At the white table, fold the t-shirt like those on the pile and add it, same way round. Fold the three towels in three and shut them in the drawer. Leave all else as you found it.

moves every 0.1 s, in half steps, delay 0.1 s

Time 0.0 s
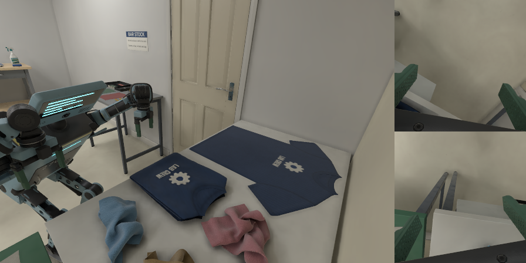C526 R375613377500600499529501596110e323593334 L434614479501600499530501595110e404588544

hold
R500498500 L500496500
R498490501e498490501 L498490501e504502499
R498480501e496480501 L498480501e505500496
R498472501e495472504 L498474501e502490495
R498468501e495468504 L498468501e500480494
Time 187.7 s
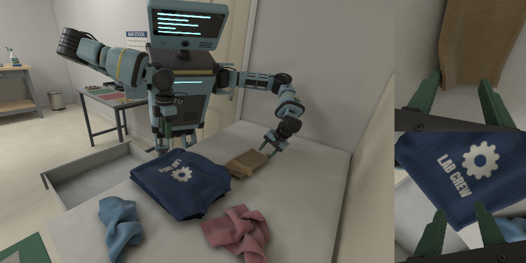C526 R473587415500600501550501413039e400510420 L596631462472592527435461565051e620549517

hold
hold
L503502496500500500489
L507504493500500500477
L508506491
L510506492500500500487
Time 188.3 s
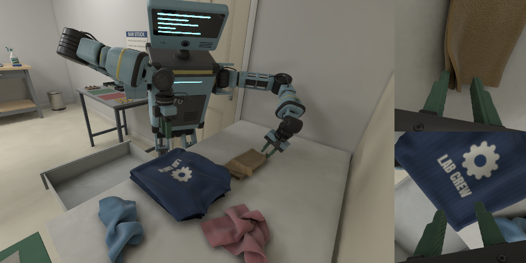C526 R473587415500600501550501413039e400510420 L597632461472592527435461565028e620549516

L508506491
L507504493500500500492
L505504495
L505502497500500500497
hold
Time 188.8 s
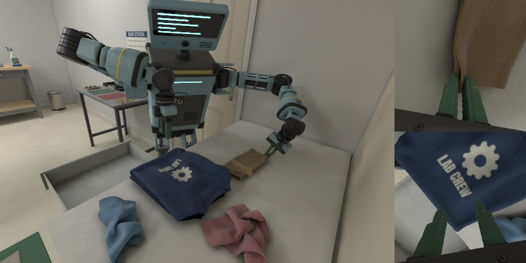C526 R473587415500600501550501413039e400510420 L599633459472592527435461565005e620550514

L500500500500500500503
L500500500500500500495
hold
hold
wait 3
L500488498498500498500
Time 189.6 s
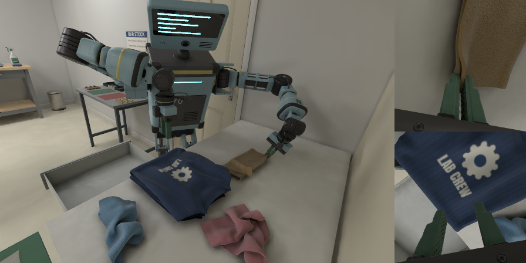C526 R473587415500600501550501413039e400510420 L599633459472592527435461565005e620550514

L498472498499502496500
L499454496495502493500e504474513
L497444493493502493500e503470515
L497438493493504493500
L495436495491506492500
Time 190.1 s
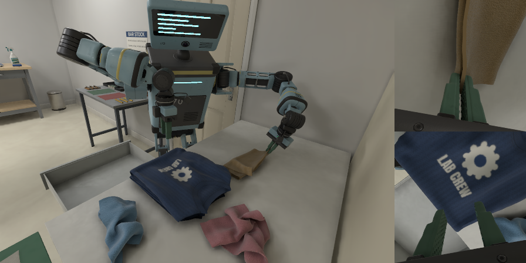C526 R473587415500600501550501413039e399510420 L598624458477594525435466568005e620546516

L493440495490508490500
L493440495490508490500
L493452495491506492500
L494468497495504495500
L496482497496502497500
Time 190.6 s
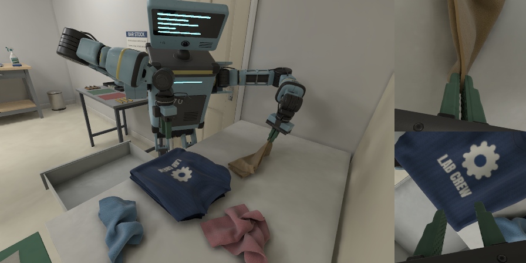C526 R473587415500600501550501413039e399510420 L597608457486597517437478574005e621540521

hold
hold
hold
hold
hold
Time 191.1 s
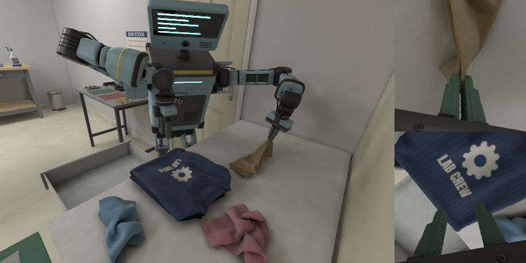C526 R473587415500600501550501413039e400510420 L596606456487598516437479575005e621540522

hold
hold
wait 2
L498482498494502499500
L494464497486502497500
L493444495478504496500
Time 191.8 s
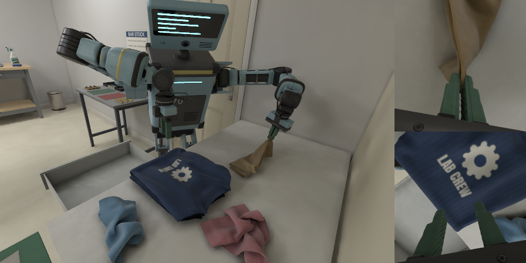C526 R473587415500600501550501413039e399510420 L596605456487598515437481575005e621540523

L490430490474504495500e503484537
L488420487472504497500e497482534
L486414487472506497500e498484530
L484414487474506497500e498486522
L483410484474506497500
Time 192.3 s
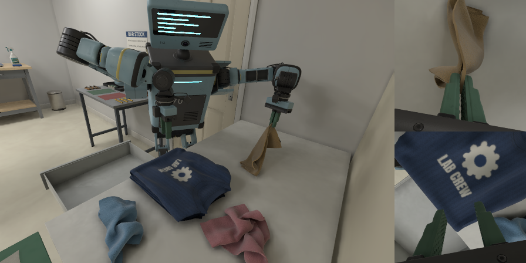C526 R473587415500600501550501413039e400510420 L593586454491599492440501580005e621536532

L483412484476506497500
L483414482478508498500
L481414480480508498500
L480414478482508500500
L478414475482508500500e492468488
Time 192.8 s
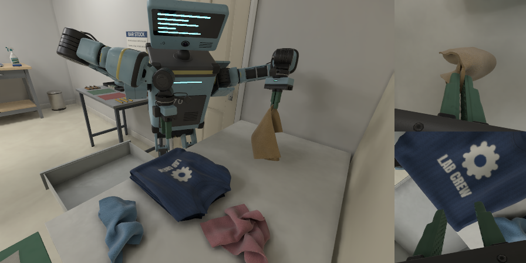C526 R473587415500600501550501413039e399510420 L589562450492595471445520581004e621531534

L476414475482510500500e493472484
L476420475483510503500e494480478
L478428475487508504500
L482442478491508502500
L487456485492506500500
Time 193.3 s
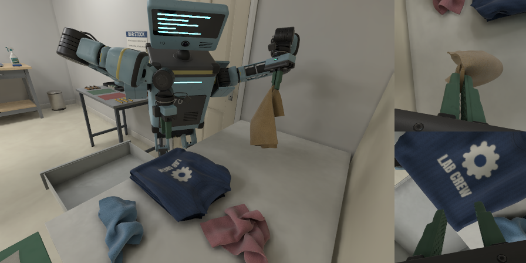C526 R473587415500600501550501413039e399510420 L582540443488590458452531582004e619525529

L493476493
hold
hold
hold
hold
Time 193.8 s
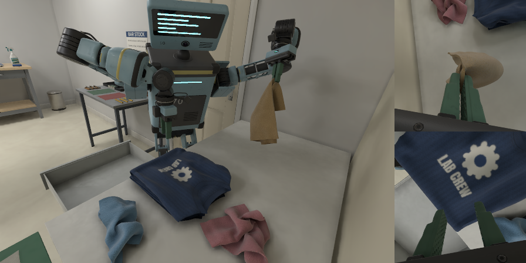C526 R473587415500600501550501413039e399510420 L581533441486588455454534582004e618522527

hold
hold
hold
hold
hold
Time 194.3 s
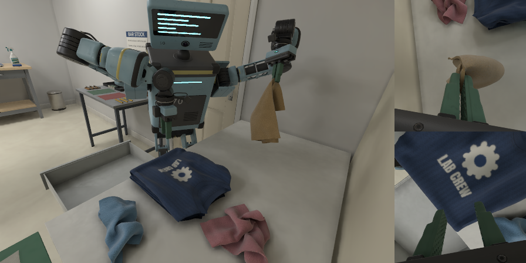C526 R473587415500600501550501413039e399510420 L581534441487588455454534582004e618522527

hold
hold
hold
hold
hold
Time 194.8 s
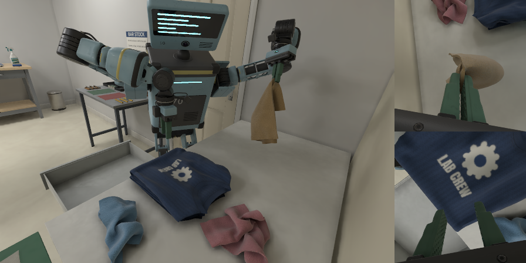C526 R473587415500600501550501413039e399510420 L581534441486588455454534582004e618522527

hold
hold
hold
hold
hold
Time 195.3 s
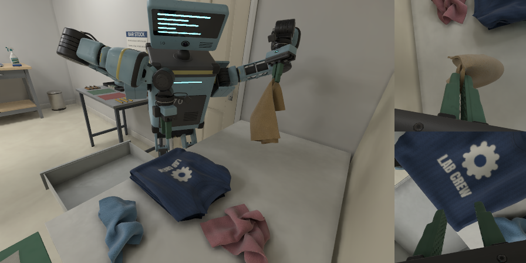C526 R473587415500600501550501413039e399510420 L581534441486588455454534582004e618522527

hold
hold
hold
hold
hold
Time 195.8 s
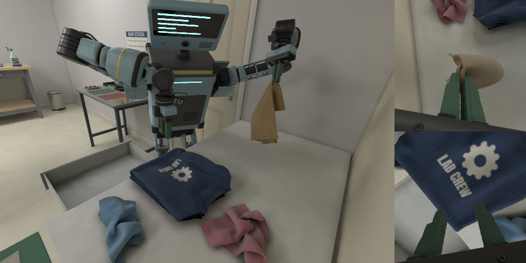C526 R473587415500600501550501413039e399510420 L581534441487588455454534582004e618522527

hold
hold
hold
hold
hold
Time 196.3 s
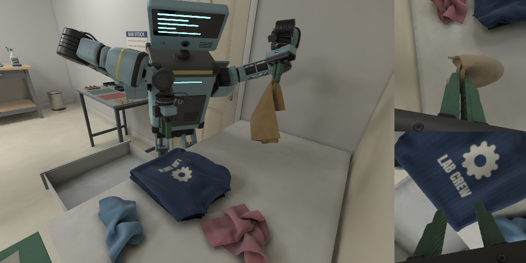C526 R473587415500600501550501413039e399510420 L581534441487588455454534582004e618522527

hold
hold
hold
hold
hold
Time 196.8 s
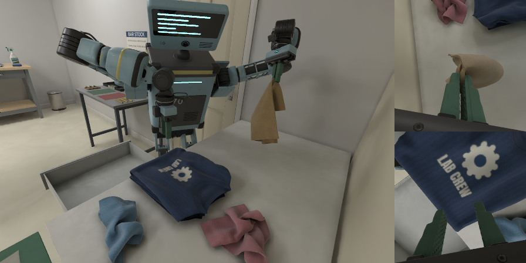C526 R473587415500600501550501413039e399510420 L581534441487588455454534582004e618522527

hold
L500500500500506498500
L500500500499514494500
L502500500500520490500
L502500500498524487500
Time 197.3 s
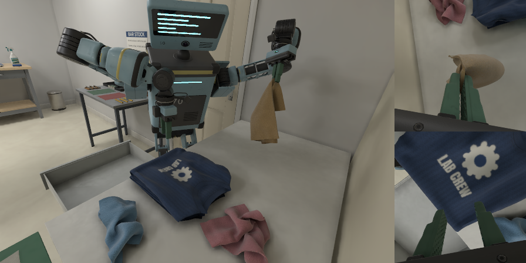C526 R473587415500600501550501413039e399510420 L581534441486589456458535584004e618522526

L502500500499526485500
L504500501499528485500
L504500499499530485500
L502500500499530484500
L502500500499530484500
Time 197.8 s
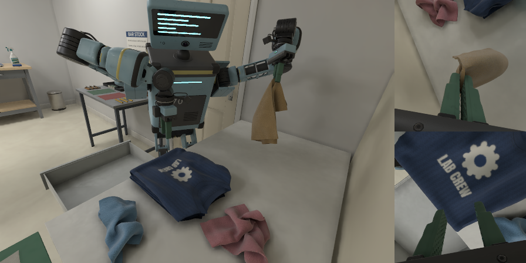C526 R473587415500600501550501413039e399510420 L581534441487590458485540590004e618522525

L502498500499530485500
L502498500498530487500e498494500
L502500500499530485500
L502500500497530485500
L502500500496530487500
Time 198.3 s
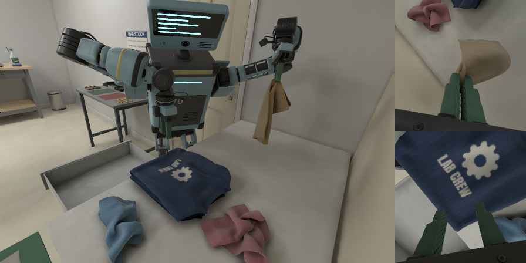C526 R473587415500600501550501413039e399510420 L582534441489591461516541590004e617521524

L502500500498532487500
L502500500498532487500
L502500500498530489500
L502500502496530489500
L502500502496532487500
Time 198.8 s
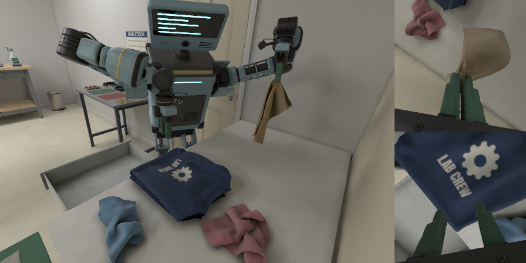C526 R473587415500600501550501413039e399510420 L582534441489592462546539580004e617522523

L502500502496532487500
L502500500498530489500
L502500500498530489500
L500498502496530489500e499496504
L500498502496528491500
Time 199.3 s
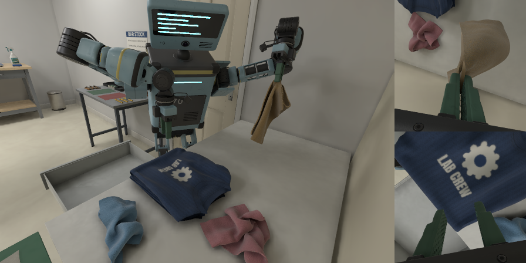C526 R473587415500600501550501413039e399510420 L583534442488592462571535562004e618524522

L500498502497522493500
L500502502499516496500
L500502500500510498500
L500500500500504498500
hold
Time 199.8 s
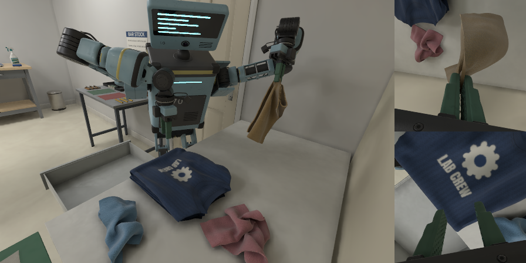C526 R473587415500600501550501413039e399510420 L583534442486592463582532547004e618524523

hold
hold
hold
hold
hold
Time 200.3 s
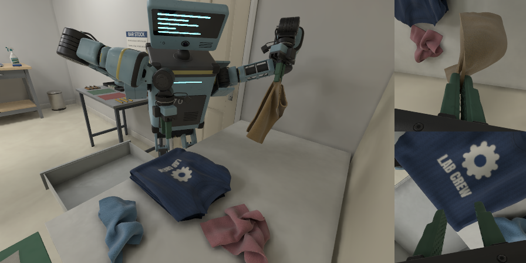C526 R473587415500600501550501413039e399510420 L583534442487592463583531547004e618523523

hold
hold
hold
hold
hold
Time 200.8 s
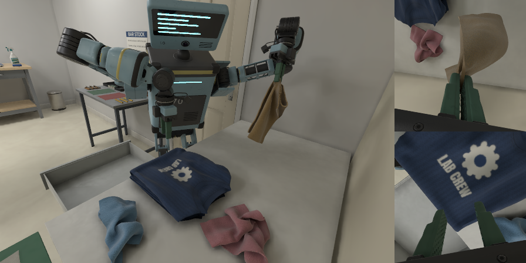C526 R473587415500600501550501413039e399510420 L583534442487592463583531547004e618523523

hold
hold
hold
hold
hold
R498500498
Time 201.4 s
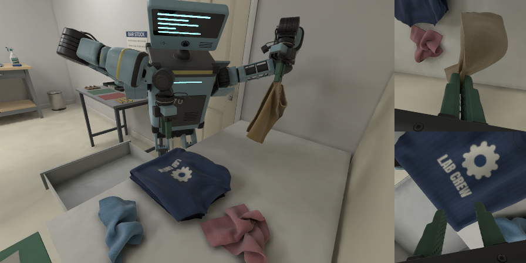C526 R473587415500600501550501413039e399510420 L583534442487592463583531547004e618523523

R494498497500504498500
R491498494500506498500e486492508
R487496491501508496500e486492509
R484494489501512496500e479490512
R480494486501514494500e475492513
